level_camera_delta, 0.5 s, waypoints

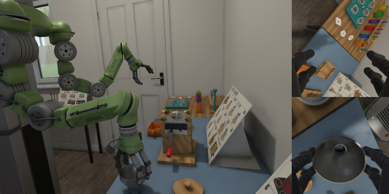R -77 391 564, 0 100 0, -72 0 70, 85, tips 19 -52 148, 18 48 147, -18 49 147, -18 -52 147. L -15 138 1271, 52 81 27, 72 -59 37, 98, tips 19 57 147, 18 -57 147, -18 -57 147, -18 57 147. Base. Camera 466, -2 21 98, 100 8 0

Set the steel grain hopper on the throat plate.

R511449514500500500485t500513500i500475498m500474498r500529498 L500500501500500500501t500500500i500500500m500500500r500500500 B500500500
